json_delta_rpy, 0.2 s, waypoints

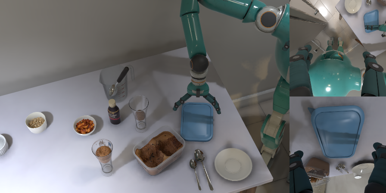R 419 -382 825, 28 11 -95, -40 92 -1, 126, tips 0 -93 134, 12 91 136, -12 92 135. L 307 -33 1230, -1 0 -100, 0 -100 0, 126, tips 0 75 145, 12 -74 147, -12 -74 147. Camera 1497 54 2443, -51 -33 -79, -47 88 -6

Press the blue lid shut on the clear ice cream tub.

{"right": {"position": {"x": -1.3, "y": 0.4, "z": -26.0}, "rotation": {"roll": 0.0, "pitch": -0.1, "yaw": 0.0}, "thumb": {"thumb_x": 0.0, "thumb_y": 13.0, "thumb_z": 7.0}, "index": {"index_x": 0.0, "index_y": -8.0, "index_z": 4.0}, "middle": {"middle_x": 0.0, "middle_y": -9.0, "middle_z": 4.0}}, "left": {"position": {"x": 0.5, "y": 0.3, "z": -0.2}}}
